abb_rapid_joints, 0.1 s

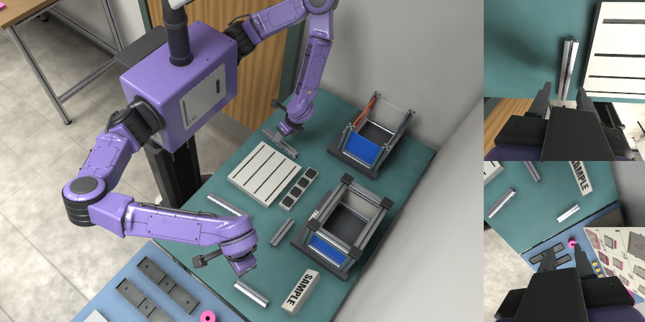R joints 129 55 58 91 -33 -110 -6, 530 -328 297, 0 0 -100, 95 -32 0, 38. L joints 136 32 18 132 -50 -52 60, 306 223 78, -25 4 -97, -17 -99 0, 51. Torso joints 822. Base. Camera 712 -550 1239, -33 42 -84, 78 63 1
T_ROB_R: MoveAbsJ [128.8,55.2,57.5,90.8,-33.5,-109.9,-6.4], vmax, fine, tool0;
T_ROB_R: g_MoveTo 37.6;
T_ROB_L: MoveAbsJ [136.0,32.0,18.1,132.3,-49.5,-52.0,60.4], vmax, fine, tool0;
T_ROB_L: g_MoveTo 51.1;
Set_torso [822.1];
Set_base [0.0,0.0,0.0];

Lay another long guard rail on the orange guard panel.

T_ROB_R: MoveAbsJ [128.8,55.2,57.5,90.7,-33.5,-109.9,-6.4], vmax, fine, tool0;
T_ROB_L: MoveAbsJ [136.6,31.9,16.8,134.1,-48.9,-50.6,62.4], vmax, fine, tool0;
